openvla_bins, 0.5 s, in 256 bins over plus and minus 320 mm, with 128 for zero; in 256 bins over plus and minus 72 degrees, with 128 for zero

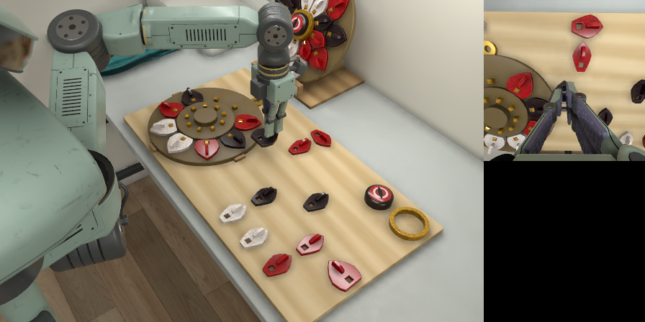R 66 -79 1068, 2 71 71, 57 57 -59, 6. Base. Camera 787, -2 -71 -71

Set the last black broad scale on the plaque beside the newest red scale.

110 95 160 128 128 128 8 128 128 128
